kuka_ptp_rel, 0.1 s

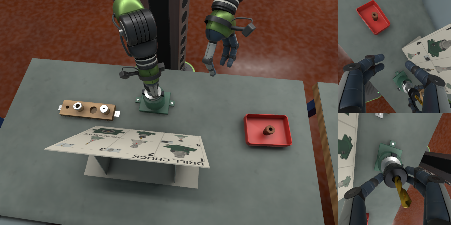R joints -57 35 55 -5 -62 -169, 418 288 158, -14 -15 -98, -66 -72 21, 44, tips 0 -32 145, 12 30 146, -12 30 146. L joints 63 -22 135 46 -78 101, 318 477 273, 30 32 -90, 94 -25 23, 45, tips 0 32 145, 12 -30 146, -12 -30 146. Torso joints 839. Base. Camera 681 542 762, -31 -22 -93, -52 85 -3

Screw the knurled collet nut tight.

R: PTP_REL {A1 -0.18, A2 0.00, A3 -0.01, A4 -2.92, A5 -0.68, A6 6.40}
R: GRIP(28.1)
R: SET_index({index_x 0.0, index_y -1.4, index_z -0.2})
R: SET_middle({middle_x 0.0, middle_y -1.0, middle_z 0.2})
L: GRIP(45.0)
